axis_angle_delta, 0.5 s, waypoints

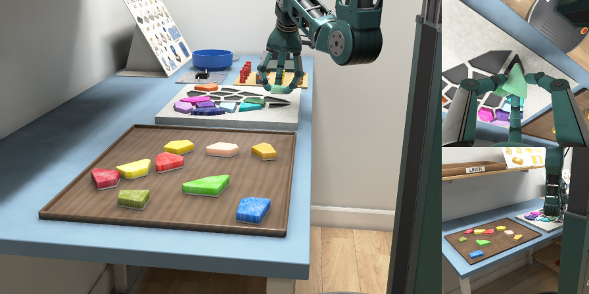R 229 -279 71, 12 6 -99, 3 100 7, 38, tips 0 -27 152, 25 14 152, -23 13 152. Base. Camera 262 1184 395, 8 -94 -32, -100 -8 0

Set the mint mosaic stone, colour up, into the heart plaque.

position: 0.0 -0.1 -2.4; rotation: 0.09 0.02 -1.00 0.8; gripper: 2.3; thumb: 0.0 0.4 -0.1; index: -0.7 -0.5 -0.3; middle: 0.5 -0.2 -0.2
base: 0.0 0.0 0.0
